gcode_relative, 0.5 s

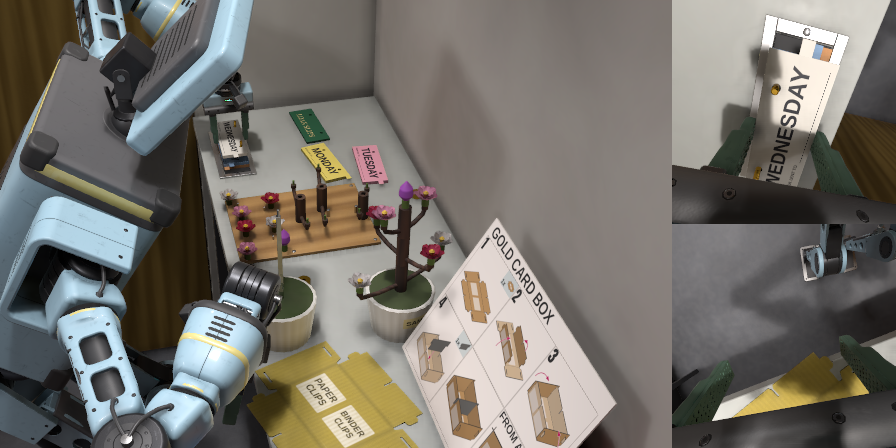R 289 -296 79, -20 0 -98, 0 100 0, 110. L 261 526 49, 1 1 -100, -98 -18 -1, 57. Base. Camera 390 -1347 1183, 5 80 -60, 100 -6 0

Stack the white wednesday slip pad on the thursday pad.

T2 G91 G1 X0.4 Y0.4 Z-11.6 A0.0 B0.0 C0.0 S51.4
